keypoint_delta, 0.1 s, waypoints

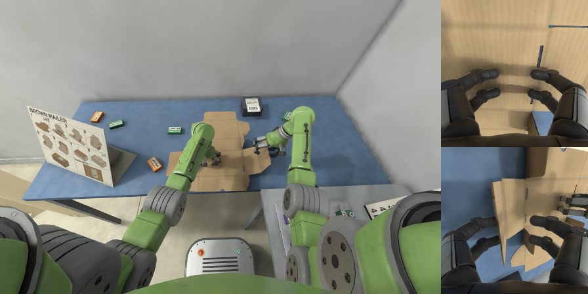R 198 677 427, -40 92 0, -92 -40 -2, 46, tips 18 -31 131, 18 31 130, -18 31 131, -18 -32 130. L -70 774 424, 0 100 1, -100 1 -3, 46, tips 19 31 131, 18 -31 131, -18 -31 131, -18 31 131. Base. Head -2 56. Camera 775, 0 83 56, 100 0 0

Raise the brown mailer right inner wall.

R486483502475493497488487497t500501500i500500501m500501500r500500500 L501513498492499498507499498t500499502i500494503m500496502r500504502 B500499500 E497500
